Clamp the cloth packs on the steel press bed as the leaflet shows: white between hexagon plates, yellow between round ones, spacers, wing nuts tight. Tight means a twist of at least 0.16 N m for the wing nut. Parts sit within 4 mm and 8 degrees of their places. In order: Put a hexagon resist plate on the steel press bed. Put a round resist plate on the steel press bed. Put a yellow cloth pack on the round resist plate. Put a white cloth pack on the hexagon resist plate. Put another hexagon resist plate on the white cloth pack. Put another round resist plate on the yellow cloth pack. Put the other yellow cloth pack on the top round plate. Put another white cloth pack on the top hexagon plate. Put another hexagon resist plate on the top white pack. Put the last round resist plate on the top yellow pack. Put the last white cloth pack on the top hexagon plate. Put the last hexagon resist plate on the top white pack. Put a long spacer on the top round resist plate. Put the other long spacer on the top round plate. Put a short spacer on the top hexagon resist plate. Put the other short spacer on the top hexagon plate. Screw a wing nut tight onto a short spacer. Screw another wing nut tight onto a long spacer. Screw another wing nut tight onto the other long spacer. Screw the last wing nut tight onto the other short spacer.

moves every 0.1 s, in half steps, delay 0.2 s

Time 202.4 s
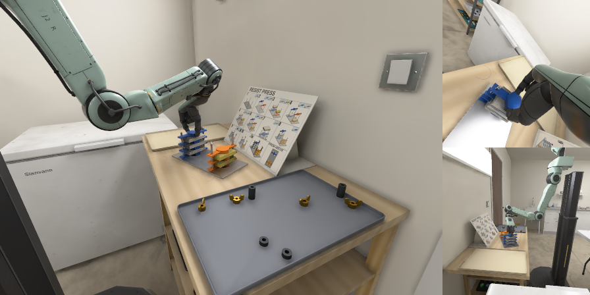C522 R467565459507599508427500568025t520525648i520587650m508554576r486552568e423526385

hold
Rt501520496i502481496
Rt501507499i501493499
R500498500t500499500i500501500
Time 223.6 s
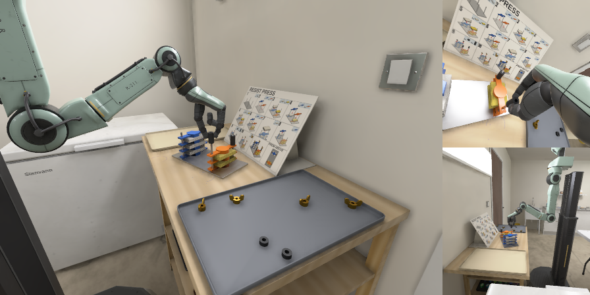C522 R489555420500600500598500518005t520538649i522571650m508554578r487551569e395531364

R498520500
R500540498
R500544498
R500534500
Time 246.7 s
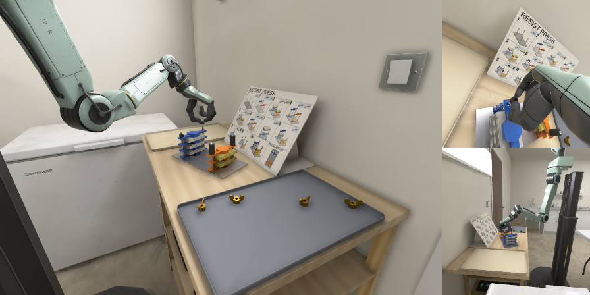C522 R478559469501600499598500518005t522537629i524569631m508554578r487551569e409528387

hold
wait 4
R502504500
R504508499
R504510499
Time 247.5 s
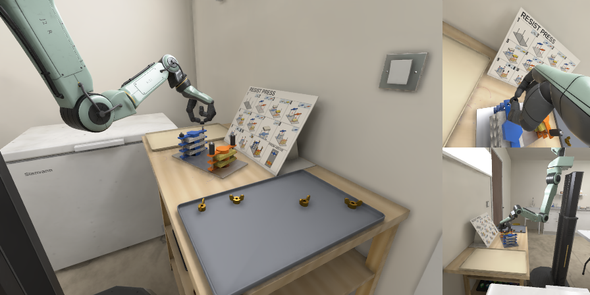C522 R478559469500600500598500518005t522537629i524569631m508554578r487551569e409528387

R502508500
R500506500
R498506500
R498508500
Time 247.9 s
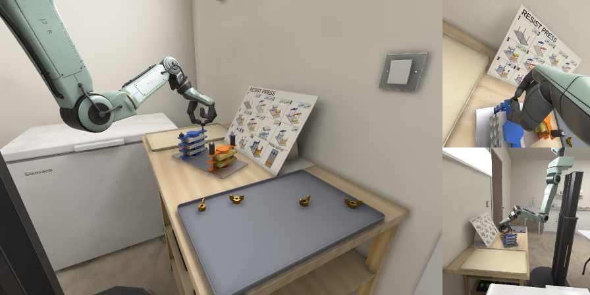C522 R478561469500600500598500518005t522537629i524569631m508554578r487551569e409528387

R500506500
hold
hold
R500508500
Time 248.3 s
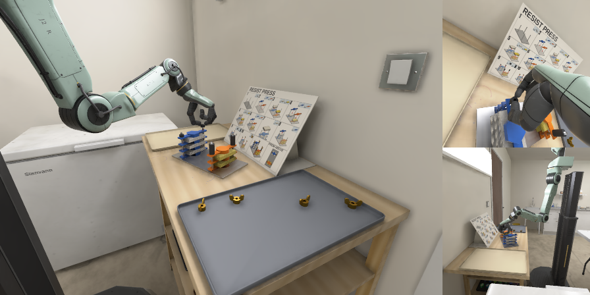C522 R478562469500600500598500518005t522537629i524569631m508554578r487551569e409528387

R500516500
R500516500
R500510500
R500506500
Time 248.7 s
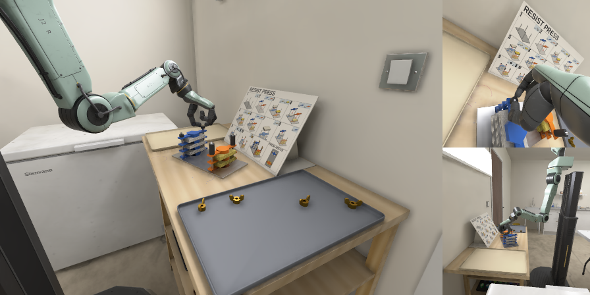C522 R478564469500600500598500518005t522537629i524569631m508554578r487551569e409528386

hold
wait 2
R500498500t500502499i500498499
Rt500500499i500499500
R500498500t500499500i500501500
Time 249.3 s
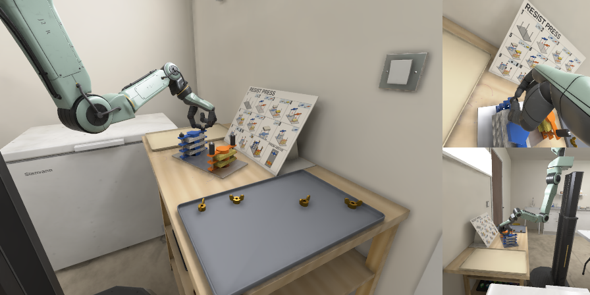C522 R478566469500600500598500518005t522537629i524569631m508554578r487551569e409528386

hold
Rt500498501i500502500
Rt500496500i499507500m500499505r500498504
R500498500t500494500i499510499m500500507r500499506
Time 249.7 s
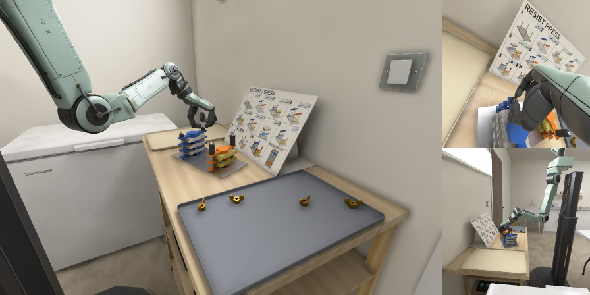C522 R478566469500600500598500518006t522536629i524570631m508554578r487551569e409528386

R500496500t500492500i499511499m500500507r500499507
R500480500t500495500m500500506r500499506
R500466500t500498500i499504500m500499504r500499504
R500474500t500501500m500499503r500499503
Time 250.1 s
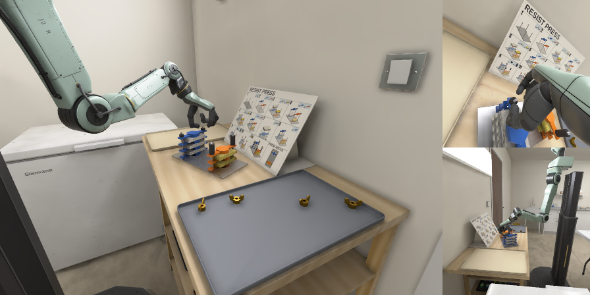C522 R478565469500600500598500518017t522530629i523579630m508553585r487550575e409528386

Rt500502500
hold
hold
Rt500500501i500501502
Rt501493510i498510512
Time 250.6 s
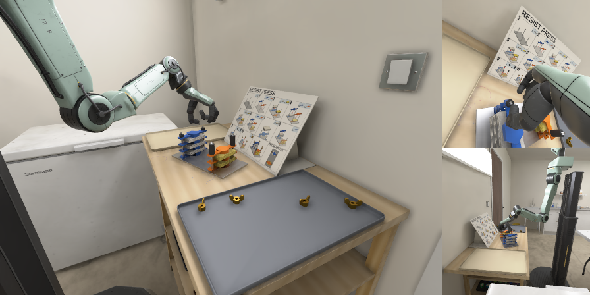C522 R478560469500600500598500518019t522529629i523583630m508552589r487548580e409528387

Rt501481519i497525519
Rt498465517i497533515
Rt500467509i500527506
Rt498479501i501513500
Rt498492499i500507499
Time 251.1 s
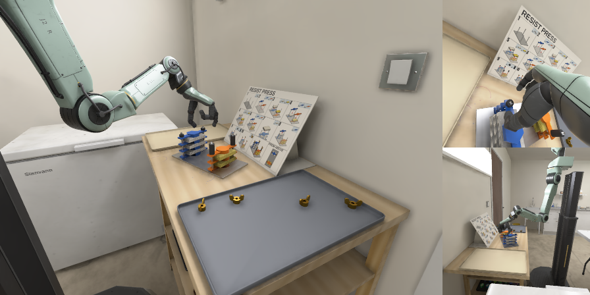C522 R478560469500600500598500518051t523510647i519609650m508552589r487548580e409528387

Rt498496499
hold
R504488493500504500500t499503501i500496501
R512466482500512500500t499508501i500493501
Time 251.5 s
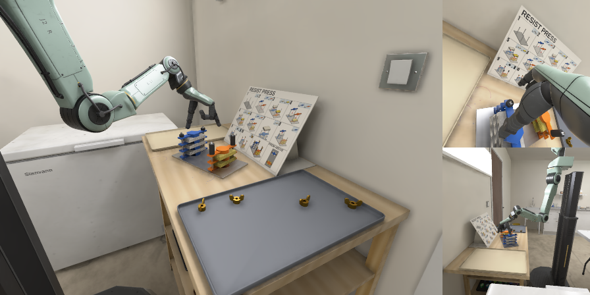C522 R478560469500600500598500518081t520488648i519624649m508552589r487548580e409528387

R531464459500522500500t499511501i500491501
R554482425500528500500t500511500i500493499
R569496402500532500500t500510500i500497498
R573498394500534500500t500510500
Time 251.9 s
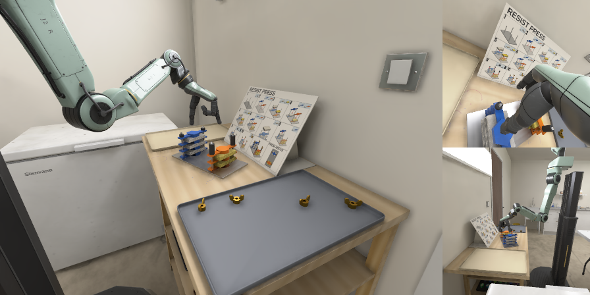C522 R483555462500600500600500506065t519497649i520611652m508552589r487548580e411527388

R573498394500534500500t500511500i500497499
R572500396498534500500t500510500i500494500
R574502399498534500500t500510500i500491500
R574504399498534500500t500509500i500489500
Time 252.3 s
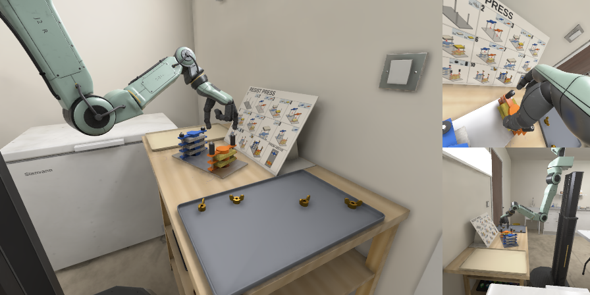C522 R499554439500600501598501481050t520510649i520607650m508552589r487548580e413528383

R574512397498534500500t500509500i500489500
R572520396498532498500t500509500i500489500
R572526398498532498500t500509500i500489500
R571530400498534500500t500499500i500497500
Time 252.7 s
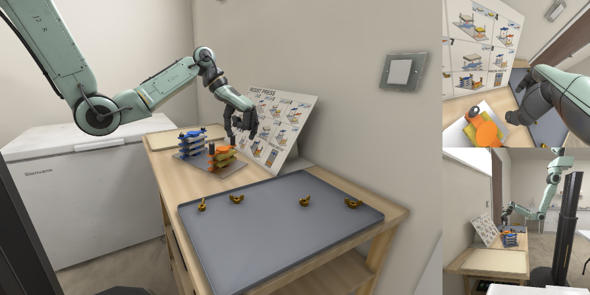C522 R515556417499600501590501456033t519521649i520594650m508552589r487548580e419527380

R571530400498534500500t501505499i501493499m500500499r500500499
R571530400496534497500t500500499i500498500m499500501r499500500
R572530398496534497500t500504500i500496500r499500500
R572530398498534498500t500505499i500495499m500501500r500500499
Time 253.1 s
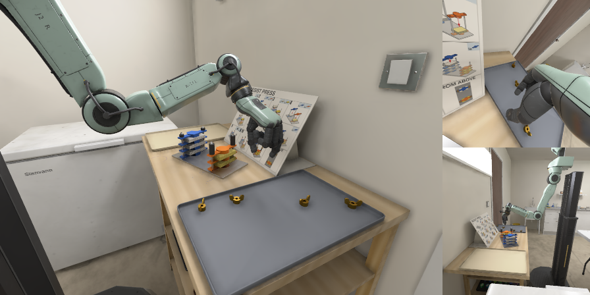C522 R531563395499600501576502435023t520527649i520585650m508552589r487548579e427525379

R566532407498532498500t501516497i502485497m500500497r501500497
R558534418498528498500t499500500i500499500m500501500r501500500
R543534439498522498500t500503500i500497500m500500501
R522534470498516498500t499492502i498507502r500500502
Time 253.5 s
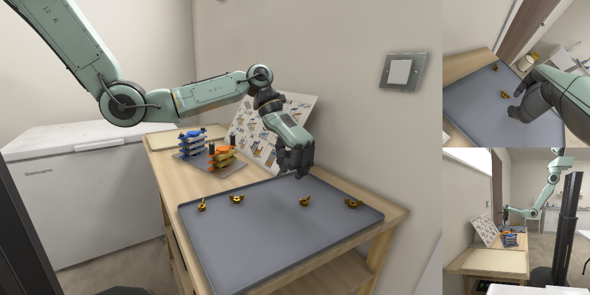C522 R546570374499600501558501418008t520537647i521576648m508552588r487548578e440521376

R508528491498510498500t500496501i499504501
R502514498
R500504500
hold
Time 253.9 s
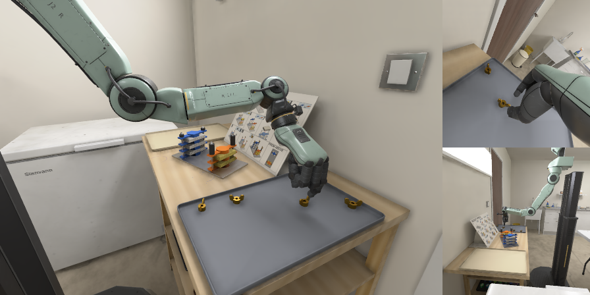C522 R551577368500600500549500413017t519531649i520582650m508552589r487548579e448517375

hold
hold
hold
hold
R511514506500496500500
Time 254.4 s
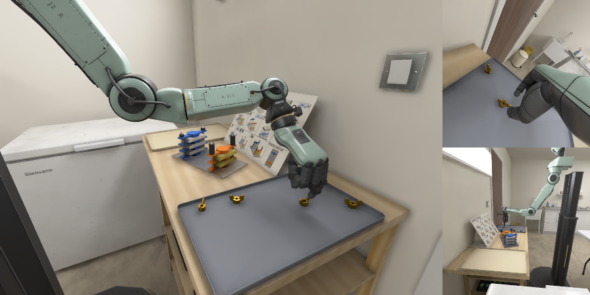C522 R551577367500600500549500413018t519530649i520582650m508552589r487548579e448517375

R522528513500494500500
R516536509
R505538503500498500500
R498532500
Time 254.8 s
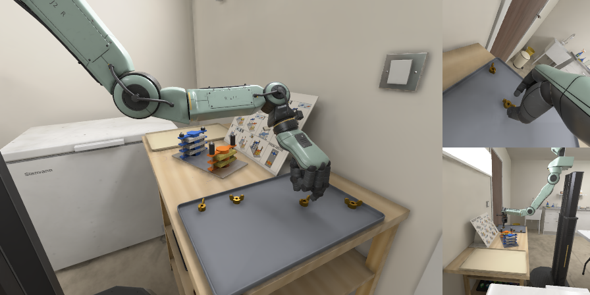C522 R554581369500600500551500414018t520530649i520582650m508552589r487548579e450516376

R498522500
R498510500
hold
R500502500
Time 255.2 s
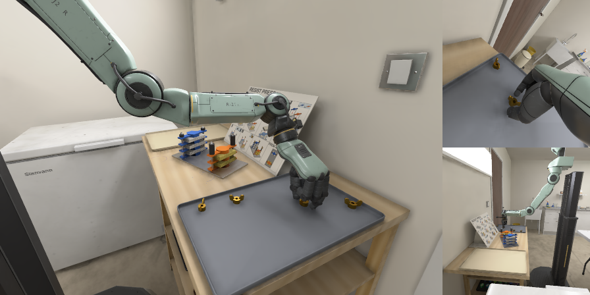C522 R554587369500600500552500414018t520530649i520582650m508552589r487548579e451515376

hold
Rt500503500i500498500
Rt500506500i501495500
hold
Rt500505500i501494500
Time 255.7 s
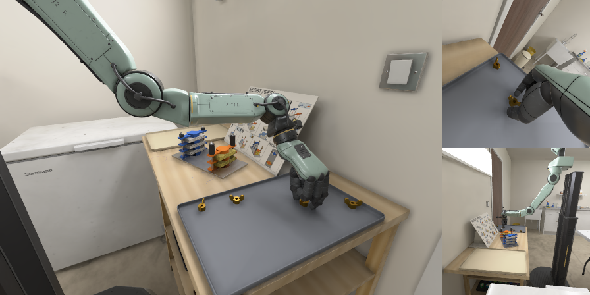C522 R554587369500600500552500414017t520531649i520582650m508552589r487548579e451515376

Rt500504500i501494500
Rt500504500i501493500
Rt500504500i501492499
Rt500504500i501492499
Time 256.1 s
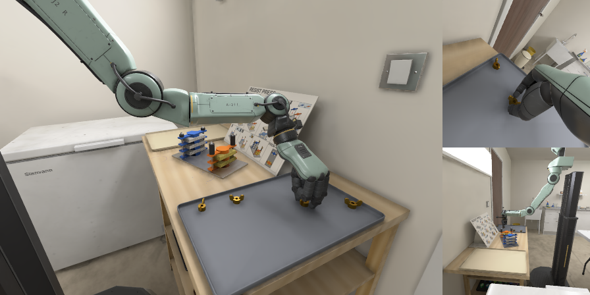C522 R554587369500600500552500414008t520537649i521578651m508552589r487548579e451515376

Rt500502500i500495499
Rt500505498i501492498m500500498r500500498
Rt500506497i501491497m500500496r500500496
Rt500508498i501490498
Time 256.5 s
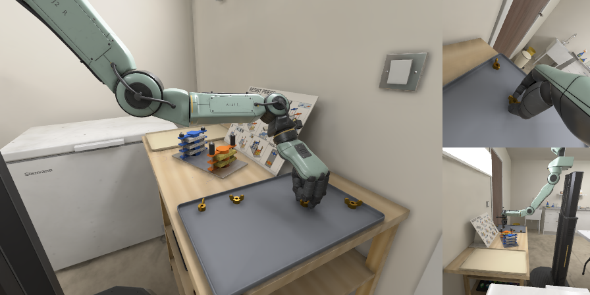C522 R554587369500600500552500414006t520539649i521575651m508552589r487548579e451515376

Rm500500496r500500496
Rm500500496r500500497
Rt501508498m500500496r500500497
R498498500m500500496r500501497
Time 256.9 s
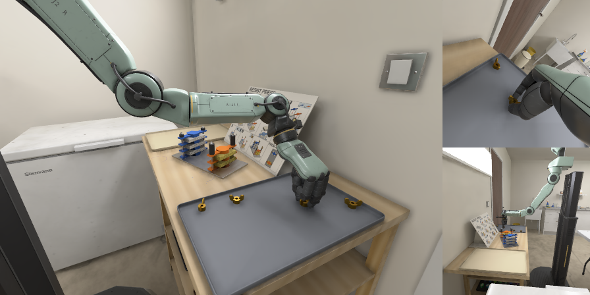C522 R554587369500600500552500415005t519539649i521574651m508553584r487548575e451515376

R498470502
R495440505500496500500t501507498m500501497r500501498
R480436518500480500500t500506499i501493498m500500499r499501499
R463448529500466500500
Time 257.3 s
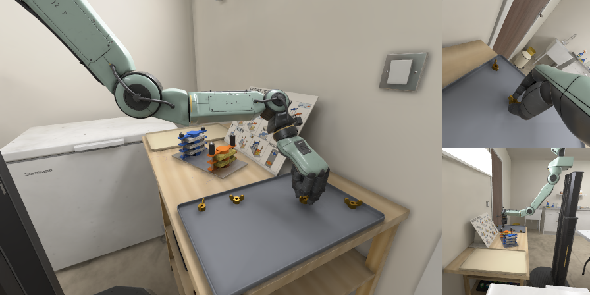C522 R554583369500600500552500415005t520539649i521574651m508553580r487549571e450516376

R458454534500460502500t500508498i501492497
R451458541500456502500t501509498m500500499
R436464554500448500500r500501499
R423468566500440500500
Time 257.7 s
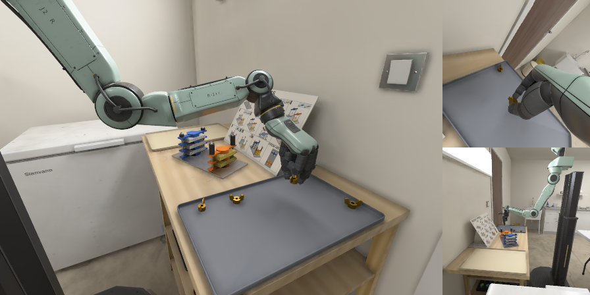C522 R546571376500600500572500431006t519538649i521573651m508553579r486550570e439521375

R413466574502434500500i501492498
R407464577502430502500
R404462579502428502500
R406464581502428500500
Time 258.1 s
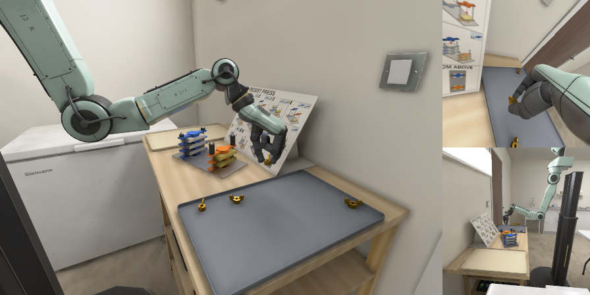C522 R531564388500600500593499464005t519538649i521574650m508553578r486551569e420528372

R406468583502428500500
R404474582502428502500
R402484582502428502500
R401494584502428502500
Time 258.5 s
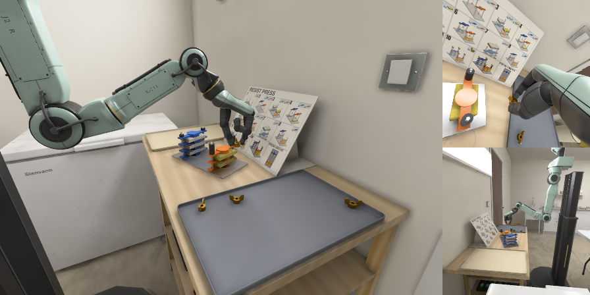C522 R510557406501600499598499517005t520539649i521574651m508553578r486551569e405531368

R401500584502428502500
R401502584502426502500
R401504584502426502500
R404502582502430502500
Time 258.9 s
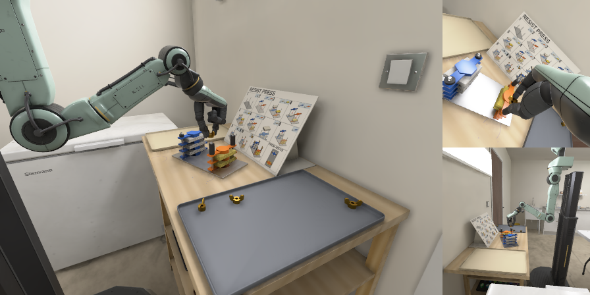C522 R485555426501600499571500571005t520539649i521574651m508553578r486551569e397531365

R411502576503434505500
R423502566503442505500
R443502550502456502500
R463500533502470502500
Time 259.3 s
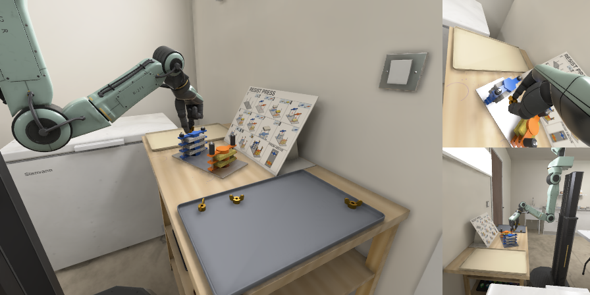C522 R467555441501600499532501595005t520539649i521574651m508553578r486551569e397531365

R480500518
R493500507502496502500
Rt501507498i501493499
Rt501506498i501495499m500500501r500499501
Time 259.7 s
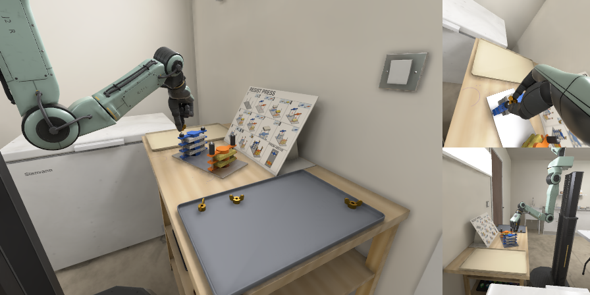C522 R457555449500600500509500600005t520539649i521574651m508553578r486551569e399531367

Rm500500502r500499502
Ri501494498m500500503r500499503
hold
hold
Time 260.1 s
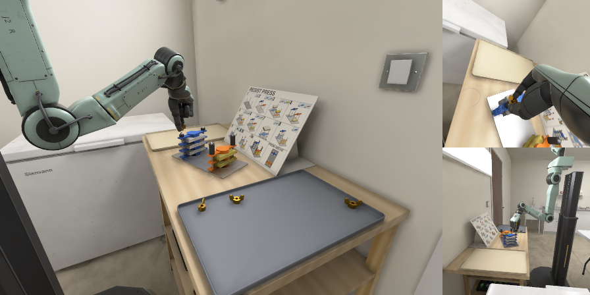C522 R457555449500600500508500600005t520539649i521574651m508553580r486550571e399531367

hold
R500504500
R498508500
R498508498
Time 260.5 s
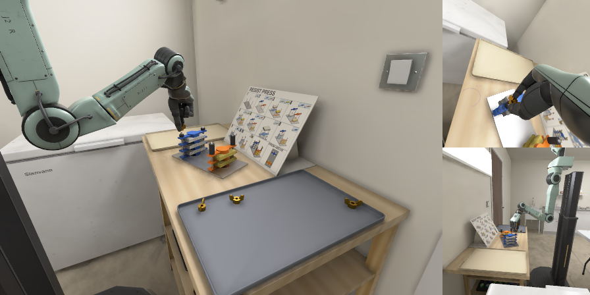C522 R457555449500600500508500600005t520539649i521574651m508553581r486550572e399531367

R500508498
R500506500
R500506500
R500504500
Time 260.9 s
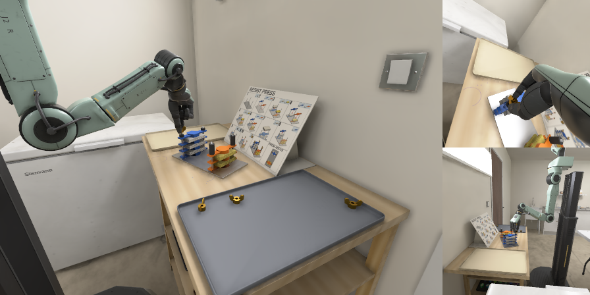C522 R457557448500600500508500600005t520539649i521574651m508553581r486550572e399531366

R500504500
hold
hold
R500500500500526500500
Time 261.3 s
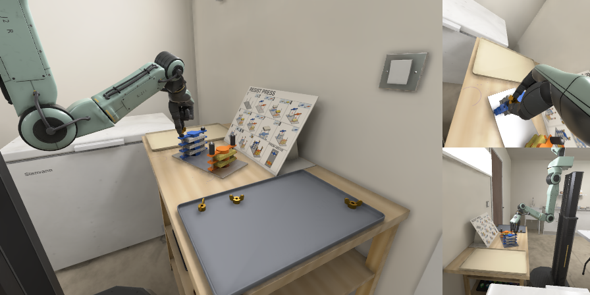C522 R457558449500600500508500600005t520539649i521574651m508553581r486550572e398531366

R500500500500552500500
R498500500500560498500
R498500500500560498500
R500500500500558500500t501507498i500493498
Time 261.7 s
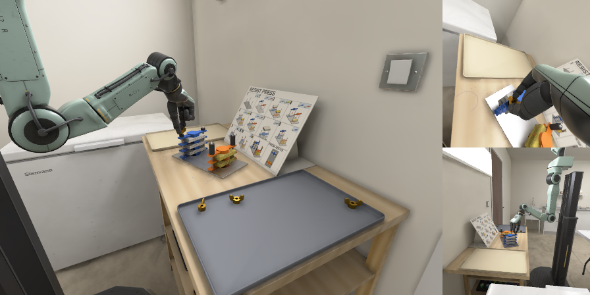C522 R457558449499600500533500594005t519539649i521574651m508553581r486550572e395531363

R502500500500556500500i501492498
R500500498500550498500t502507498m500500499r500500499
R500500498500532498500i501492498m500500498r500501498
Rt502508498m500500497
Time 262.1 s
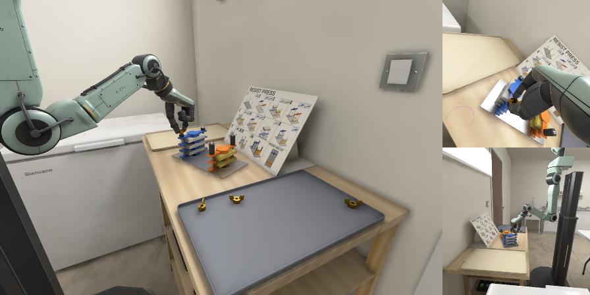C522 R457558449499600500570500572005t519539648i521574651m508553581r486550572e392530358

Rr500501498
hold
Rt502506499i501494499
R498498502t501502500i500498500
R495498505500496500500t500499500i500501500r500500501
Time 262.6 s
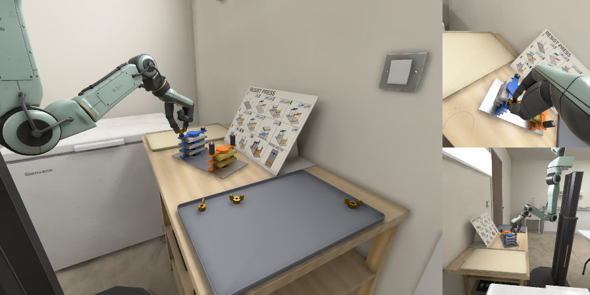C522 R457558449500600500576500565004t519540648i521574651m508553578r486551570e393530358

R496498511
R498498518500496500500i500500499
R501498525500496500500t501499500i500501500
R507496528500496500500t501499500i500503500
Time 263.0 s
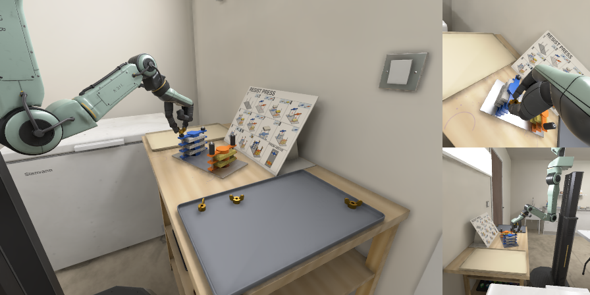C522 R456558450500600500575500566006t518538649i521575651m508553578r486551570e393530358

R514496529500496500500t501496499i499507500m500500502r500499502
R522498531500496500500t502493499i499509500r500498505
R530498522500496500500t502493499m500499508r500499506
R536498513502494500500i499504500r501499506
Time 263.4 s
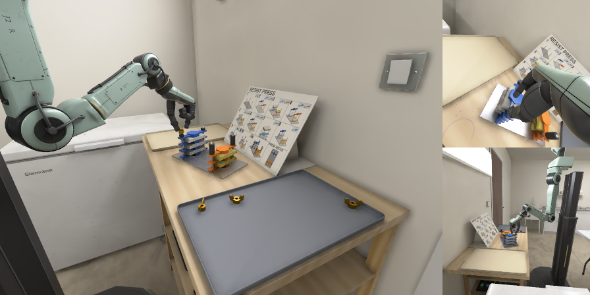C522 R458557456500600500573500569017t518530649i521579650m508553579r486550572e396531363

R537500497m499500507
R532502482500496500500t498504499m500500503r500499503
R522502470t493505499m500500503
R510502461500494498500t491502499
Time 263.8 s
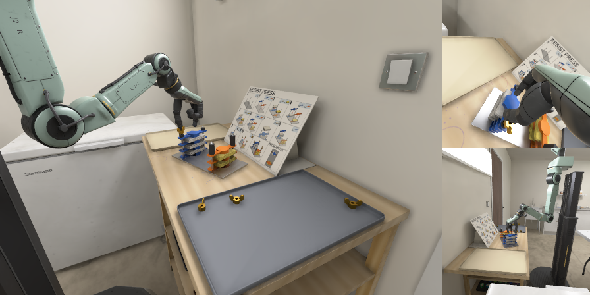C522 R464557459499600500571500571028t526521649i520585651m508552587r487549578e400531368

R493502462500494498500t491500500m500501501
R481504465498494500500t492497501
R468504479t495496501
R462502494500496500500t498495501
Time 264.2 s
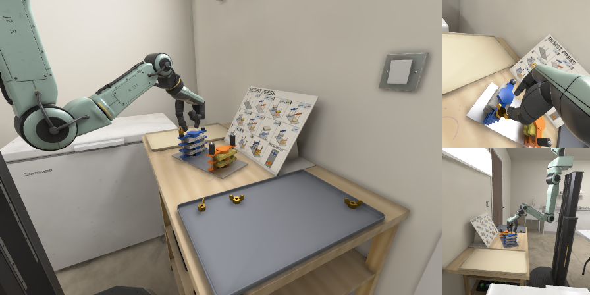C522 R467557452500600500569500573019t520530647i520585651m508552589r486548580e397531365

R463500511500494500500
R471500523t502496501
R483500531500496500500t504497501
R495500536500496500500t506498501
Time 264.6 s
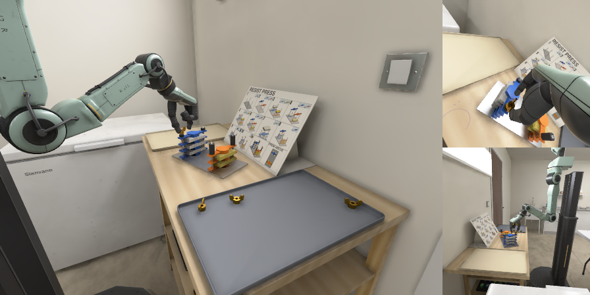C522 R459557451500600500565500576023t514527648i520585651m508553589r486548580e394531361

R509500535502496500500t507500501
R523500529502496500500t507503500
R531500517500496500500t505505500
R536500501500496500500t502507500
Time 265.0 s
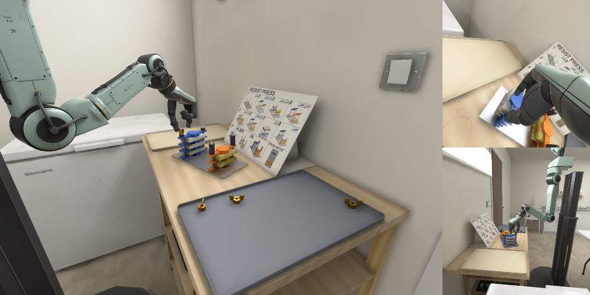C522 R458558458500600500563500578029t518521649i520585651m508553589r486548580e397531364

R533500486500496500500t499508499
R526502475500496500500t495508499
R513502466500496500500t494504499
R502502462500496498500t492501500
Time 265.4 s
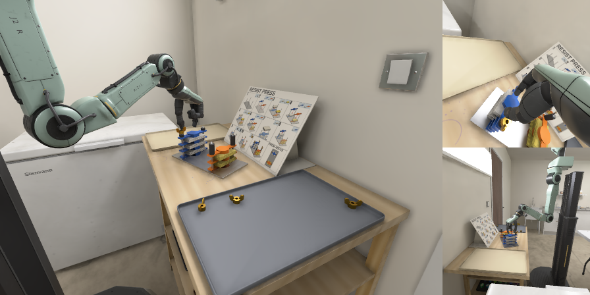C522 R465558458500600500561500580022t526527649i520585651m508553589r486548580e400531369

R487502465500494498500t492498500
R473504472500494500500t493494500
R464502487t496493501
R461502502498496500500t499492501
